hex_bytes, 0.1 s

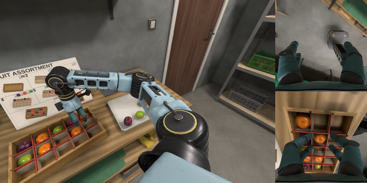R -280 438 359, 0 100 0, 71 0 -71, 43, tips 18 -30 131, 19 30 131, -19 29 131, -19 -30 131. L -415 260 -302, 0 100 0, 46 0 89, 112, tips 19 66 131, 19 -66 131, -19 -66 131, -19 66 131. Base. Head -62 38. Camera 557, 0 61 79, 100 0 0

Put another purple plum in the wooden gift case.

91685C7F98067FF7389CA8008008008008008008008008008008008007FD8047FE800800800000800800800800800800800800800800800800800800800800800
